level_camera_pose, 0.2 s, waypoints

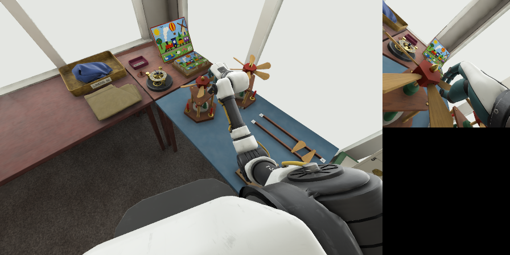R 114 499 638, -5 85 52, -40 -49 77, 18, tips 15 30 124, 24 62 125, 6 65 125, -10 43 55, -22 42 51. Base. Camera 732, 0 83 55, 100 0 0
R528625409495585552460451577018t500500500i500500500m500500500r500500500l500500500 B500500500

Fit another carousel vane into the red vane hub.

R529625407504585552472451583003t500516495i499493498m500492497r500499501
